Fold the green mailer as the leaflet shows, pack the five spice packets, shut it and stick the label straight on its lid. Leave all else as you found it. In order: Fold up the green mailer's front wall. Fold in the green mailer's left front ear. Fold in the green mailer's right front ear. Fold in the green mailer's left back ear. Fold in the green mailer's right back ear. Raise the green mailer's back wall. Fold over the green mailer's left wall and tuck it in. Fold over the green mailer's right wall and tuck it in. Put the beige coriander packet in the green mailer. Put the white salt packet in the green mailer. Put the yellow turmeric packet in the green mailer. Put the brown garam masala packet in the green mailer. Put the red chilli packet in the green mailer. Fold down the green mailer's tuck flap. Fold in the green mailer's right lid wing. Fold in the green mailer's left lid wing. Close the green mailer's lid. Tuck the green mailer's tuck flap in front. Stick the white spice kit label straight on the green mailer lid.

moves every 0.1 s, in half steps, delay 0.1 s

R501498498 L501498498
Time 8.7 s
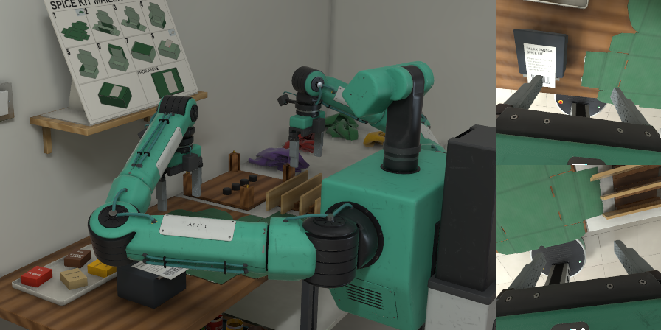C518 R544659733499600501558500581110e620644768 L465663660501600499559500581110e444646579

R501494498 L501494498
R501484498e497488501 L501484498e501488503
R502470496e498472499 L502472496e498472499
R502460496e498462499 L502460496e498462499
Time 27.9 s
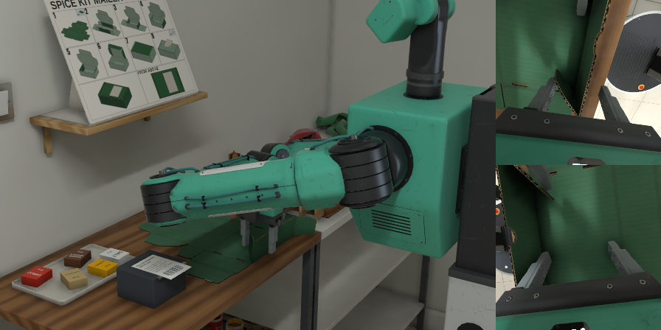C518 R512703717478591464415500552081e611662769 L512703686500600500584500446057e465639607

R563414501509500493500 L504498495502500501460
R586444498517500490500 L503498497502500501471
R597474496523498486500
R603490494524498484500
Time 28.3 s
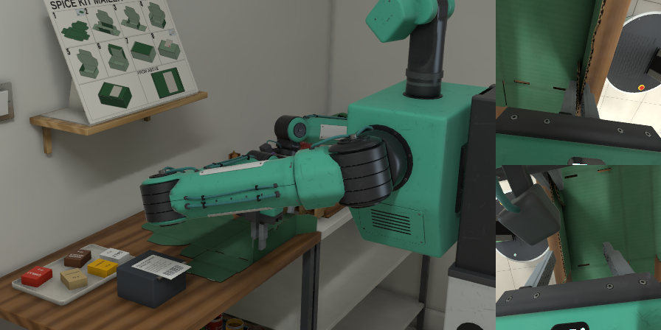C518 R529687717484596476415499552076e617651775 L512703686500600500584500446008e465639607

R605500493525500482500
R602514491525500482500
R597530492525500482500
R574558495519500486500
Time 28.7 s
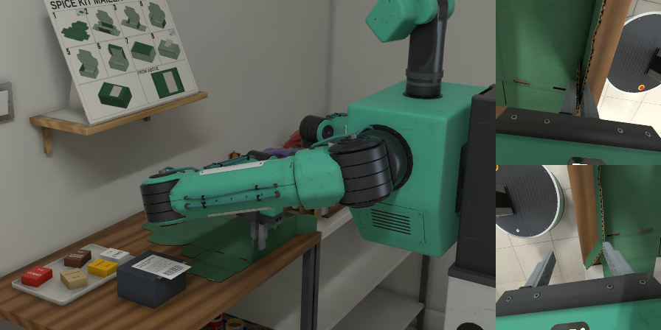C518 R551690716496600494415500552076e625648776 L512703686500600500584500446008e465639607

R549576503513500490500
R520552530
R496518555503498499500
R479500554
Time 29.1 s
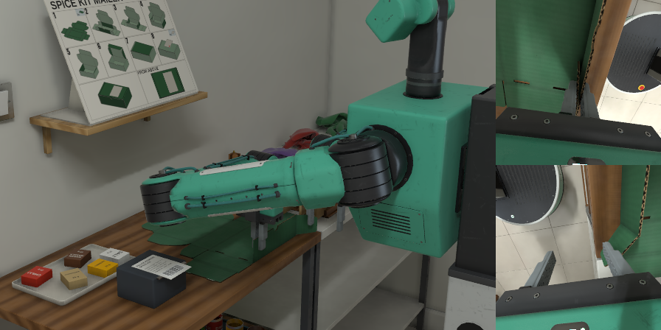C518 R557701721500600500415500552076e630650776 L512703686500600500584500446008e465639607

R469498541
R456498531
R444498519
R437498504e440508498
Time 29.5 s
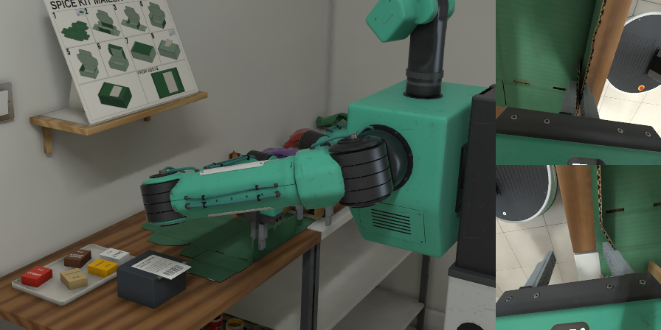C518 R549701730501600500414500552076e630648776 L512703686500600501584500446008e465639607

R437498488e433514493
R444498469e431520488 L502498496
R452498454
R461498444
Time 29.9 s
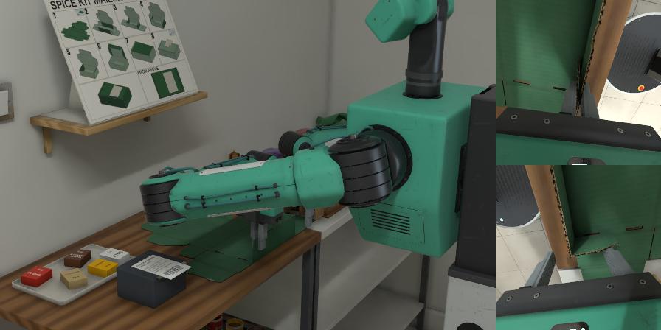C518 R534701725501600500415500552076e613652774 L512703686500600500584500446008e465639607

R470500444
R484500467
R497498488
hold
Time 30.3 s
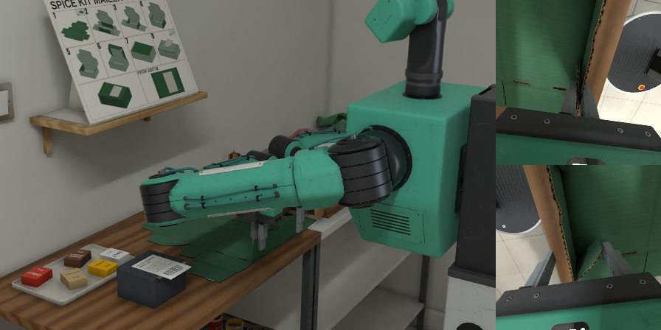C518 R530701717500600500415500552076e605655771 L512703686500600500584500446008e465639607

hold
hold
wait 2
L502498496
hold
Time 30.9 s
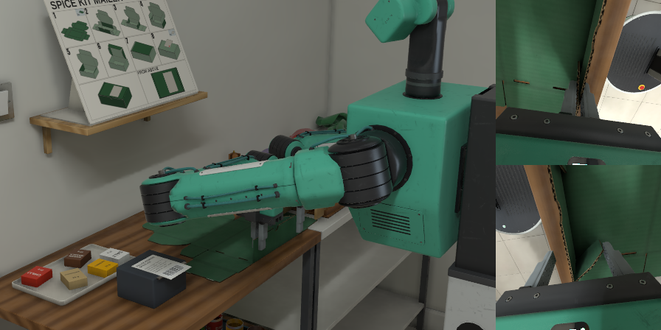C518 R530701717500600500414500552076e605655771 L512703686500600500584500446008e465639607

hold
hold
R500498496500500500460
R500498496500500500460
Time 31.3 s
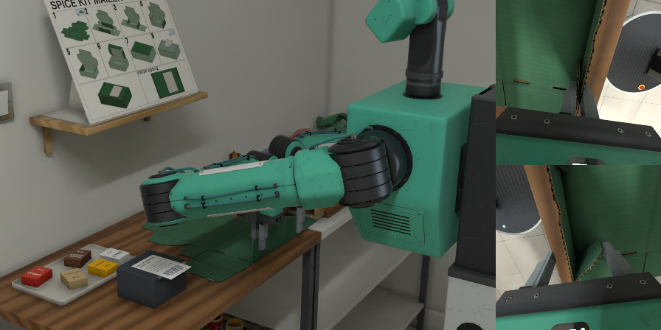C518 R530701717500600500414500552076e605655771 L512703686500600500584500446008e465639607

R501498498500500500460
R503498499500500500460
R501498498500500500470 L501498498
hold
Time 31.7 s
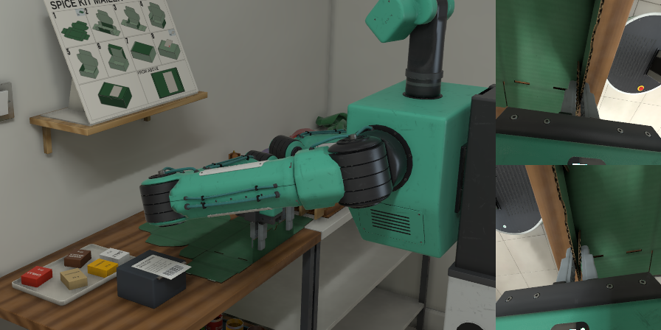C518 R530701717500600500414500552009e605655771 L512703686500600500585500447008e465639607

hold
hold
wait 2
R501500498500500500540 L503498497500504500540
R501500498500500500540 L503498497500504500540
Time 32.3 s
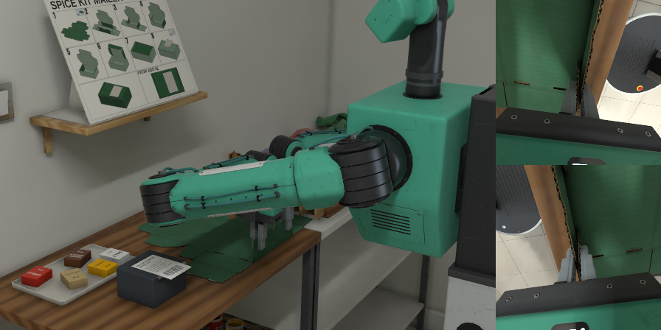C518 R530701717500600500415500552009e605655771 L512703686500600500585500448009e465639607

R501498498501500498540 L503498499502504501540
R499498497501500498540 L501498498502504501540
R499498497500500500540 L499500497500502500540
R501498498500500500537 L501500498500500500529
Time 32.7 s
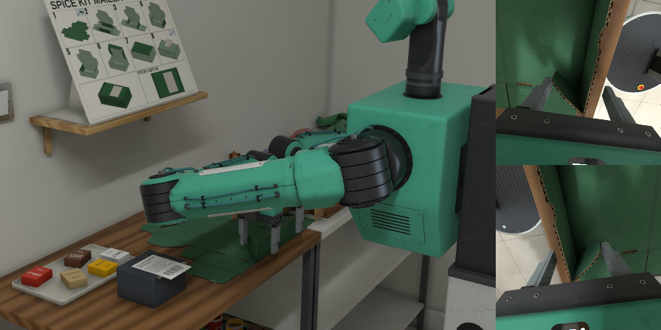C518 R530701717500600501415500552092e605655771 L512703686500600500584500446100e465639607

hold
hold
hold
hold
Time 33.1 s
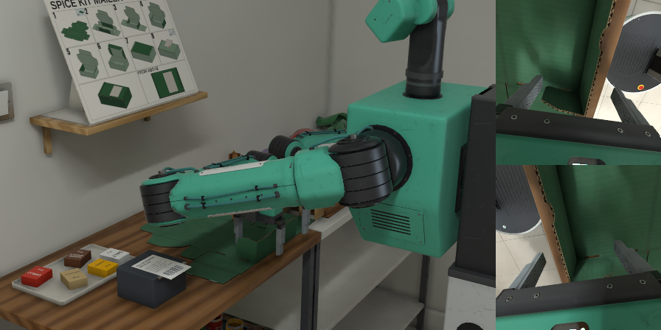C518 R530701717500600500415500552110e605655771 L512703686500600500584500446110e465639607

R501472498 L501470498
R501422498 L501422498
R488414503497500503500 L486416496502498501500
R467454510489500506500 L461454494502492501500
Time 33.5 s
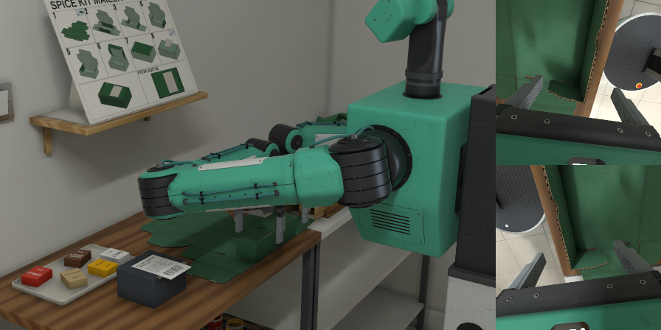C518 R529689718499600499415500552110e602651773 L511691686500600501584501446110e463633606

R451490518485500509500 L443488495503474499500
R446500520485500509500 L436496497507446499500
R448502519485500509500 L439496500511430500500e491504459
R450506516485500511500 L441496505513424501500e494502469
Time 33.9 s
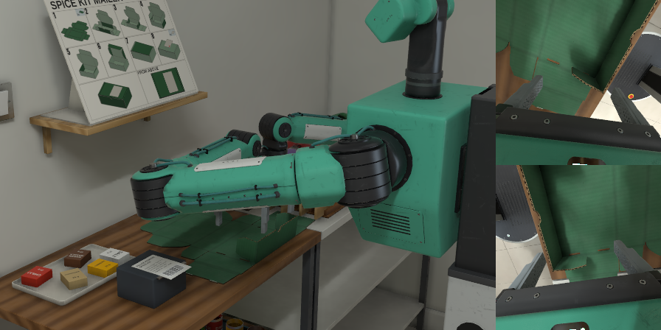C518 R519688721494599489415501552110e602651773 L499689686500600504596502472110e461633600

R451512514485500511500 L441500510513422499500
R449516513485500511500 L442504514512424498500
R447518512485500511500 L441506516512424498500
R450520511485500511500 L444508519513426501500
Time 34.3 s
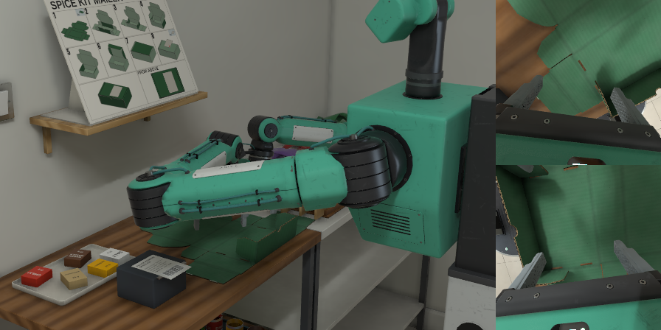C518 R507691725487596477414501552110e601654771 L486690689495599512595501532110e461635594

R452520510485502511500 L449516522513426501500
R451520512486502512500 L453524523513424501500e508522512
R451518514490500509500 L456532522509438499500
R450518511493500506500 L460536522506464501500
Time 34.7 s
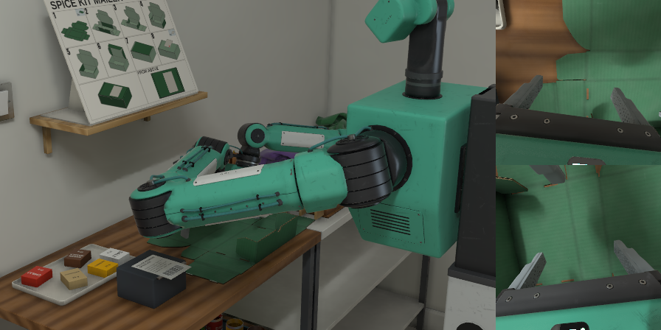C518 R496696728480592466415500552110e598658768 L475695694487598515563497578110e462640595

R462514508 L471530516504486502500
R482506501 L489512506
hold
hold
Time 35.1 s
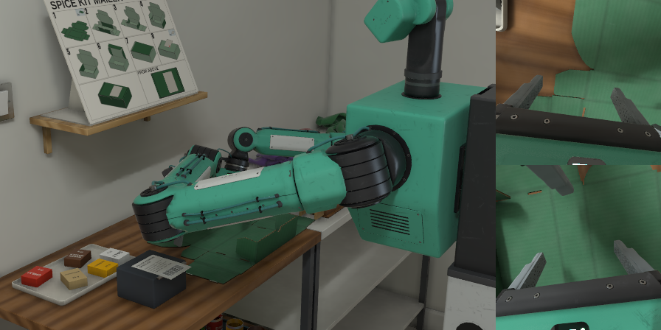C518 R489698730478591464415500552110e593659766 L469700697485598515554495584110e463643597

hold
L501500498
R503502497 L503502497
R514518497 L512514497
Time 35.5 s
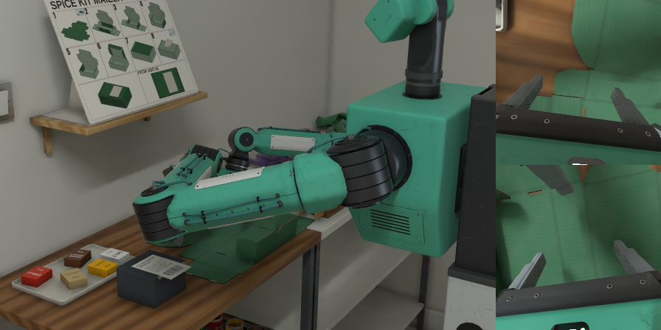C518 R489698730478591465415500552110e593659766 L470700697485598515554495584110e463643597

R522534499500498500500 L520526493499500497500
R515536500 L517532496494500489500
R504528500 L507534499488500482500
R501524498 L502530501487502479500
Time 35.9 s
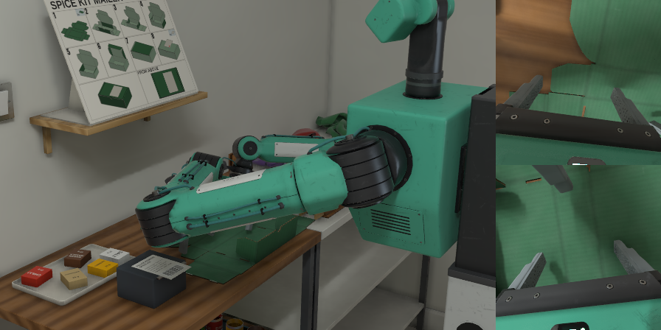C518 R492705730478591464414500551110e596662765 L472706696490599512554495584110e464646598

R503522499 L504524502487502479500
R503518499 L505516504492500488500
R503522499 L509512510498500495500
R503526499 L512508518
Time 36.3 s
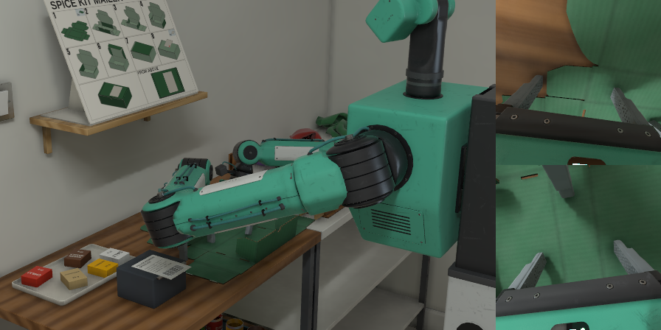C518 R492708730478591464414499551109e596663765 L473711697502600504554496584110e467648603

R503528499 L519506526e508500527
L515502522503500499500
L514496519508500497500
L513484516517502490500
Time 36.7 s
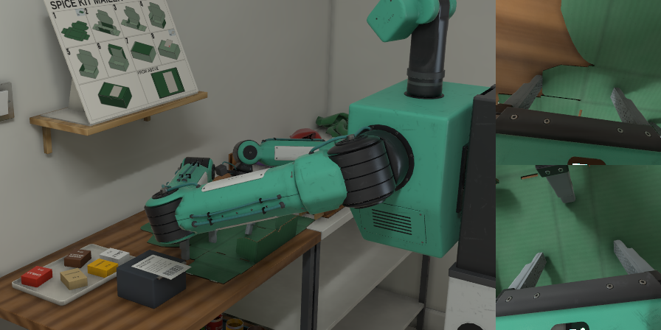C518 R492708730478591464414499551110e596663765 L474711699501600502553497585110e467648606

L511472515526502485500
L510466513533500484500
L510464513541500485500
L512464514544498493500
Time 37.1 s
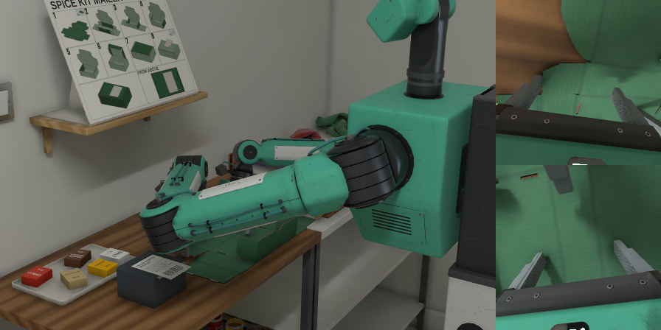C518 R492708730478591465414499551110e596663765 L474705699511597522552475582110e466650595

L513462514544494499500
L514464519540492502500
L518466523535492504500
L520470528528492501500
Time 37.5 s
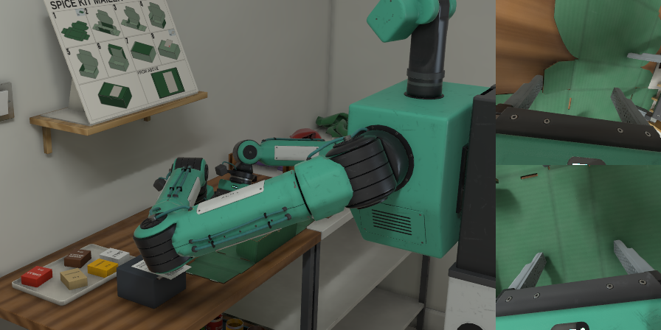C518 R492708730478591465414499551110e596663765 L475697700505588547549457576110e465653583

L522476531520496498500e502508494
L523484532516498494500
L522490529
L518500523509500493500
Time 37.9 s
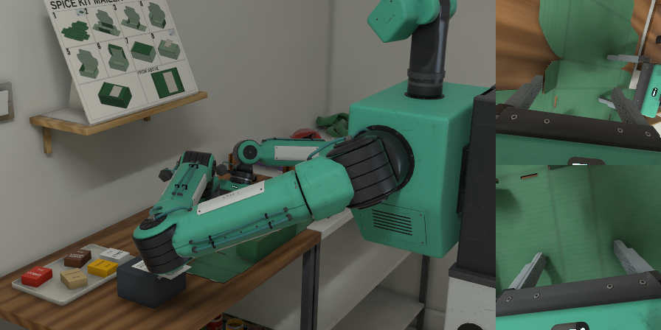C518 R492708730478591465414499551110e596663765 L477690704503585553547452574110e465652584

hold
hold
hold
L507522505508502492460
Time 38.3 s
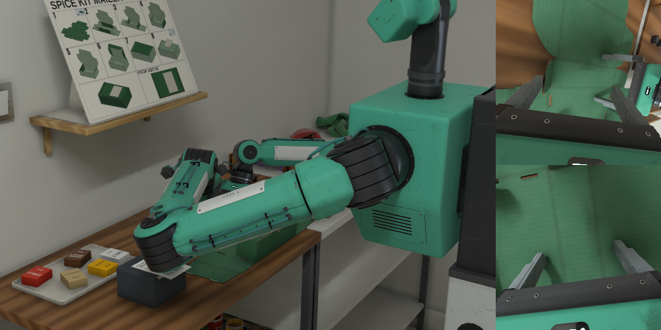C518 R492708730478591464414499551110e596663765 L477690705503584554547451573110e465652584

L506528502512502492460
L514530517524500484460
L517514531534500477471
L520512530535500478500
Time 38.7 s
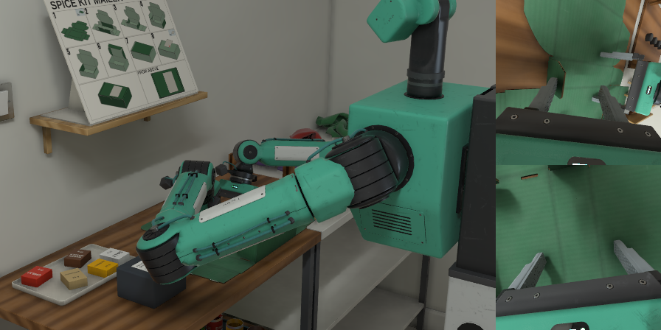C518 R492708730478591464414499551110e596663765 L480695708512575565542437565056e468660580

L518516525532500481500
L515520522527500483500
L510520517522500485500
L508520512512500492500
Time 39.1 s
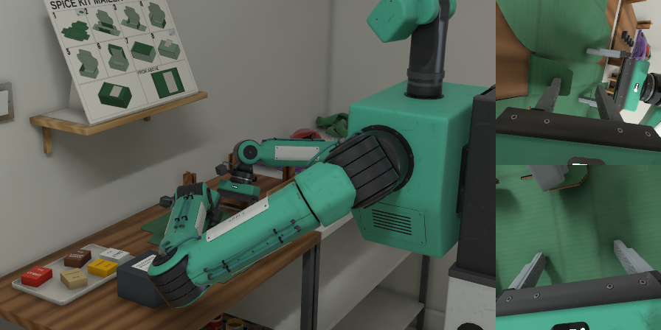C518 R492708730478591464414499551110e596663765 L483698712519560578533421552056e472667577

R502524494 L507520509
R501500494 L504518506
R502472494499506497500e497486507 L501514503
R507458503500532496500e509480515 L500508500
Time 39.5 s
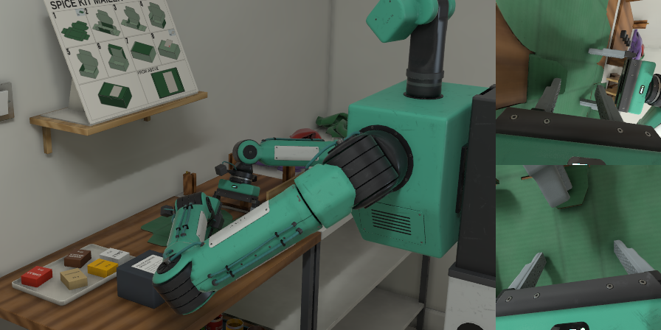C518 R492707730478591464415500552110e596663765 L484702714521556580531419549055e475671578

R514460519502560490500
R517466522501574487500
R515470526501578487500
R517480527501576487500
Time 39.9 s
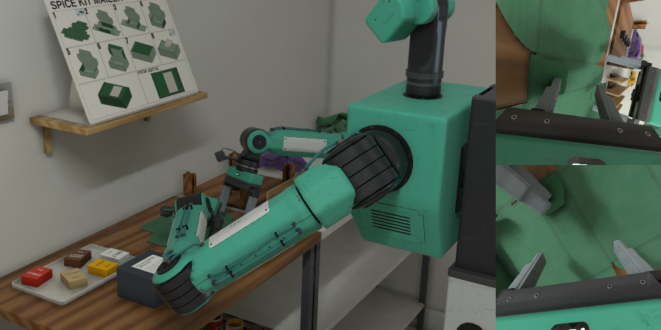C518 R495698734471593477447505585110e600659768 L484702714521556580532419549055e475671578

R520486530501576487500
R521492533501576487500
R520498535503576488500
R520502535503576488500
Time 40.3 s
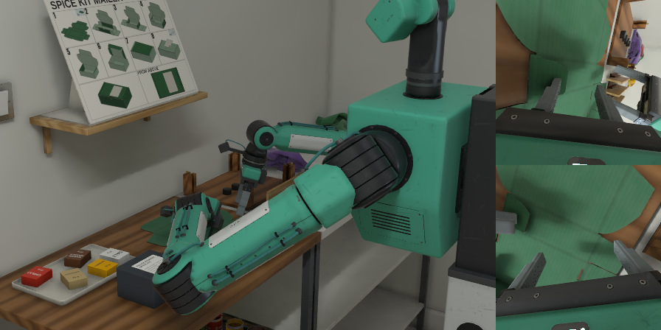C518 R499696741472596495504507600110e603659769 L484702714521556580532419549055e475671578

R521504533501572487500
R522506535499552491500
R519506532500528496500
R514504519501514498500
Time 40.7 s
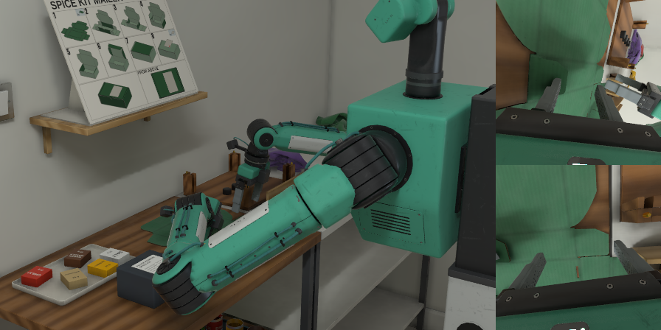C518 R503697749479598506548505587110e603660768 L484702714521556580532419549055e475671578

R505500504
hold
hold
R501516494 L503512499
R502534490499502497500 L503514499e499500502
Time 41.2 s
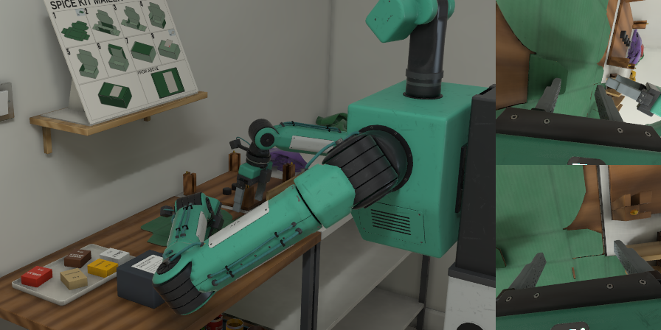C518 R504698751480598507552504586110e605661768 L484702714521556580532419549055e475671578

R501538492493502491500 L503518499
R501534498486500483500 L503520499
R499530497485498480500
R498526495487498479500 L503518499
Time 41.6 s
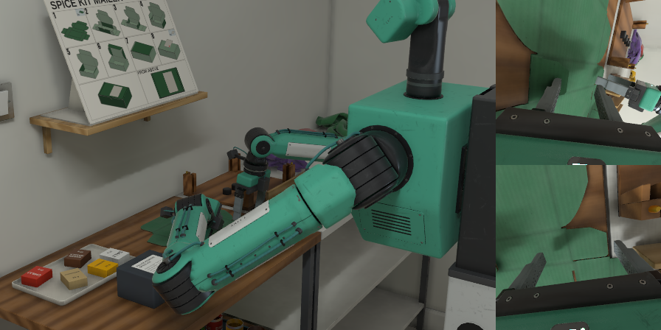C518 R504705749487599502553505585110e602663767 L484702714520556580532418548054e475671577

R497516492493500486500
R494508489
R489506480
R485504474497498501500
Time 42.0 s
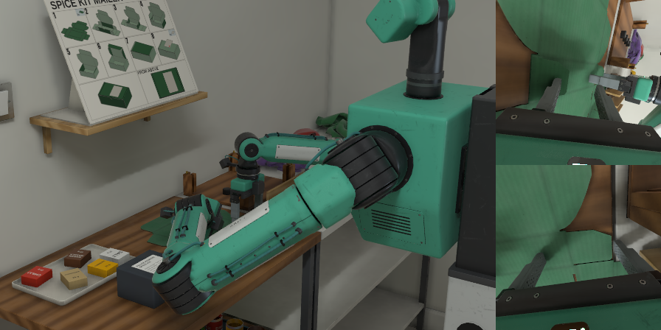C518 R504709748498600497553504585110e596664764 L484702714520556580532419549054e475671577

R486500477e486498496
R488494477494498504500
R491486481485500509500
R493476482476500516500
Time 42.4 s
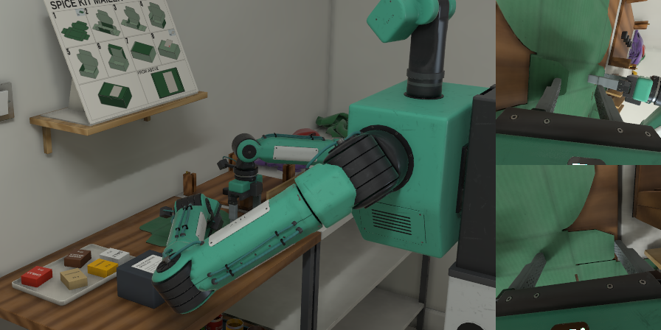C518 R503708747498600496553504585110e596663765 L483702714520557580532419549054e475671577

R492470483473500523500
R492468483472500529500
R492464483474504535500
R491464481479506539500
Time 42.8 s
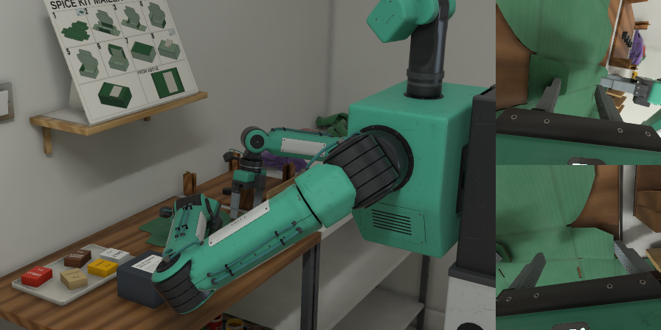C518 R503703747485597481551524582110e603664766 L483703713520557580532419550055e474670577

R488466477483508539500
R486470472488510532500
R483474469490508524500
R480480465488504519500
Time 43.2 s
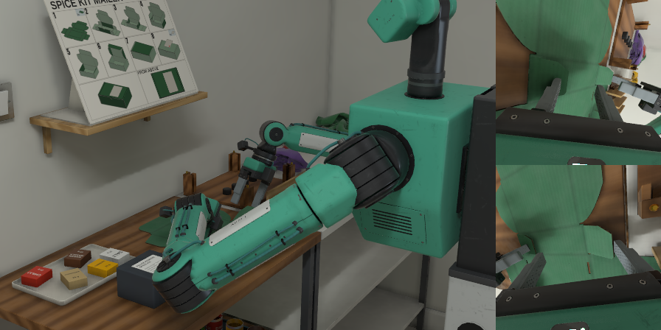C518 R502695746461589476548542577110e614666767 L483702713520557580533420550055e474670577

R481486463488502512500
R480492465488500508500
R486502472
R491512481491498507500
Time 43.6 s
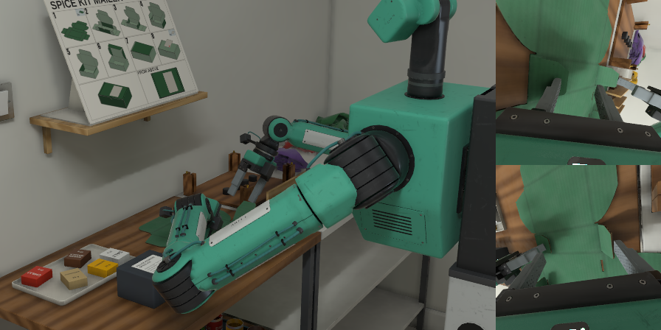C518 R499688742454585475547547575110e613666767 L483702713520557580533419549054e475670577

hold
hold
R497524492489500504460
R497530492486500507460
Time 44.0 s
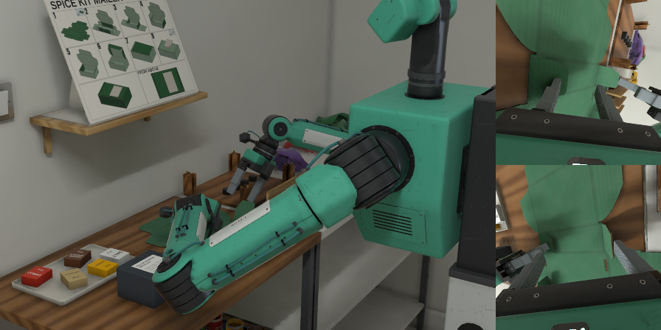C518 R499688741453585475546548575107e614666767 L483702713520557580533419549054e475671577

R488532477474498515461
R479518467466500523500
R483512469464500524500
R486516472467500521500
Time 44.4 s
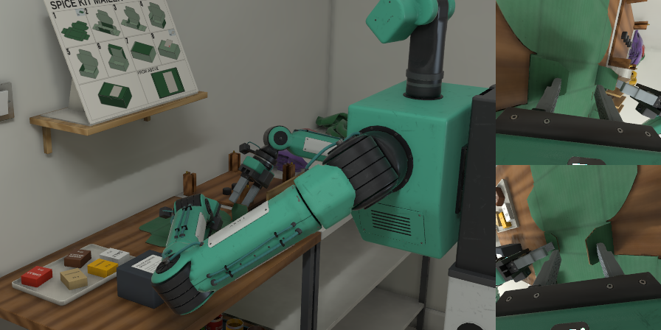C518 R496693737445573460540565564056e618674762 L483702713520557580532419549054e475671577

R488520477473502517500
R491522481479502513500
R493522486488500508500
R495518491
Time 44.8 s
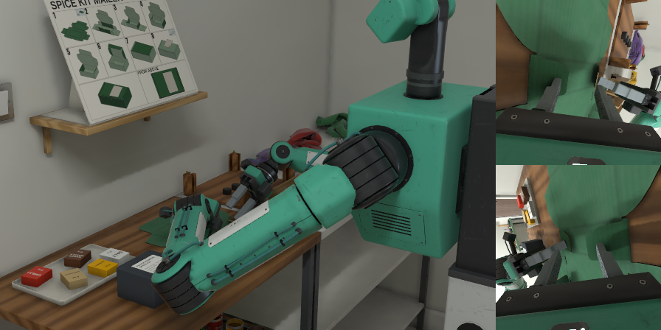C518 R494697733438559448532579551056e620680757 L483702713520557580532419549054e475671577

R498516495
R501516498
hold
hold
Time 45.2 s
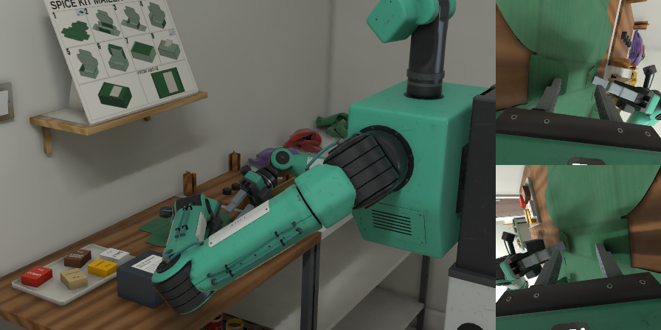C518 R493700732437557447531581550055e620682756 L483702713520557580532419549054e475671577

hold
R499510497 L507514503
R499500497 L506500501501502498500
R500488500503500499500 L504482495498504499500
R507474509511500494500 L497468486489502504500
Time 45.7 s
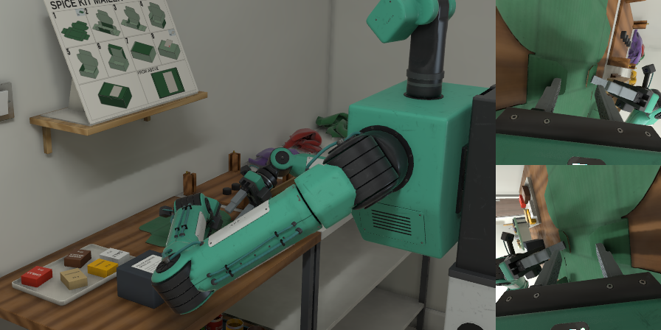C518 R493699732437557447531581550056e620682756 L483702713521557580533419549055e474670577

R515460522521500487500 L489458474480500511500
R523462532533500479500 L482462462467500521500
R529472539547498472500 L475472457456500531500
R532486548554498466500 L468486452448500534500e465424537
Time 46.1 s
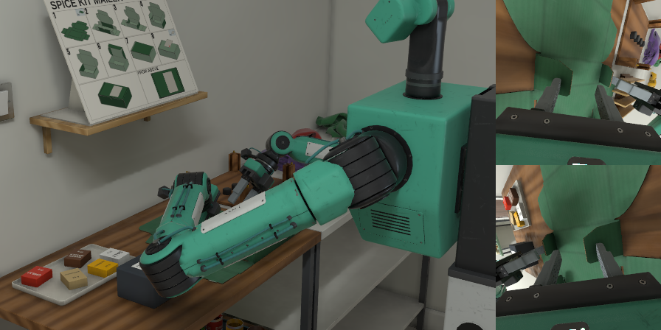C518 R497692737445574461540565565056e619674762 L480694707513573567542435563056e469662578

R531498550551500467500 L469498450446500534500e471430542
R522498531533500479500 L481500468466500523500
R509498508 L495500487488500508500
hold
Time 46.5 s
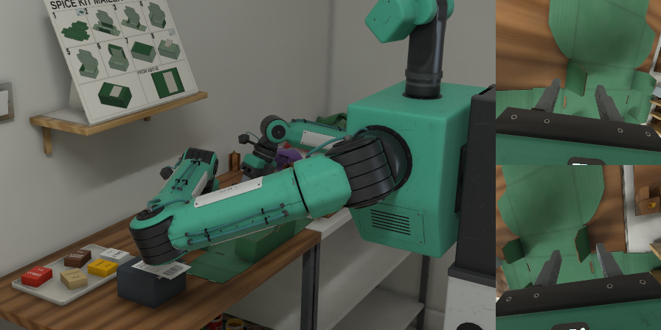C518 R502692746461591486549534580056e613664768 L474694700497590543552465578056e463649584

L501498498
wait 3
L503498499
hold
hold
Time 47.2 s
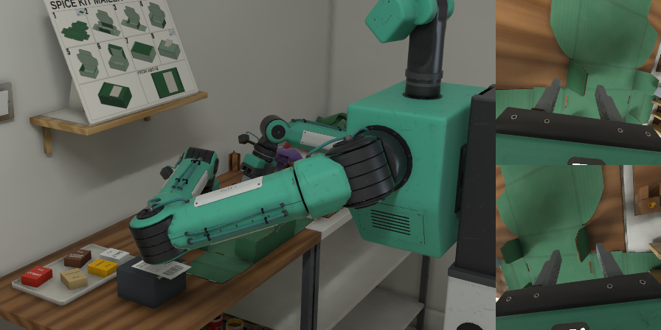C518 R502692746461591485549534580056e613664768 L474693699497591542552465578056e463649585

hold
R499508497500498480484 L522482514494500504470
R499516497498494460500 L545468528488498508500
R499518497494492452500 L564480528482498512500
R500516496495492450500 L577502518478498515500
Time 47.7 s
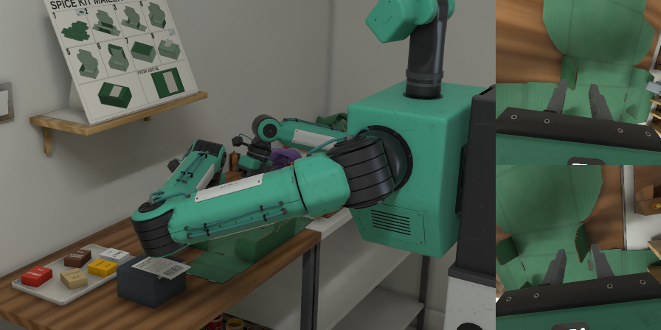C518 R502694745475596484552527581040e605663768 L479690703494592538552470580026e463647591

R500514496497492451500e409470483 L582520502476498516500
R501514494497494451500e412454486 L574534486476496516500
R500516496496494453500e413446485 L548556484479498513500
R499514497497492457500e417450480 L524572489485500509500
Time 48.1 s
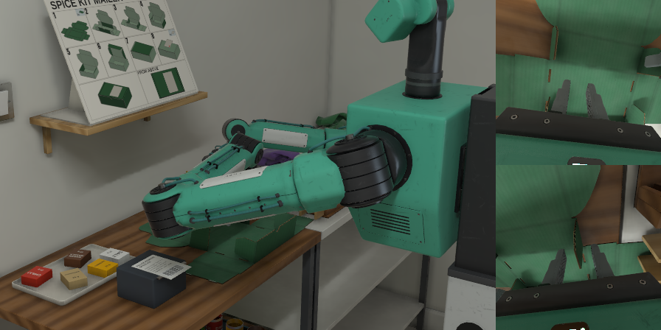C518 R501698745514597480555510583040e586656765 L496694704482596521553491584026e467646608

R499506497498496473500e446470483 L509562495
L503540497
L503524497
L503520499e504504502
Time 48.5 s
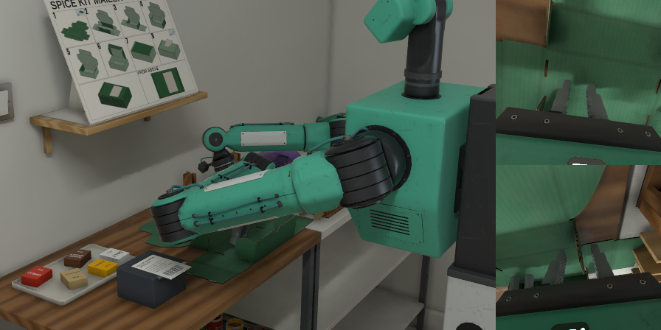C518 R501700745535591479553500585040e576649762 L499708703478597514553499585026e471651611

R501500498500500500500 L500520500
L499518497500498500500
R501500498
L501516498
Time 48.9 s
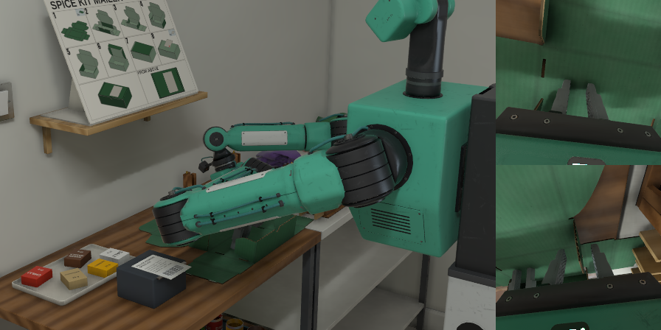C518 R501700745535591479553500585040e575649762 L499710703478596514553499585026e471651612

hold
hold
R500498500500500500460
hold
hold
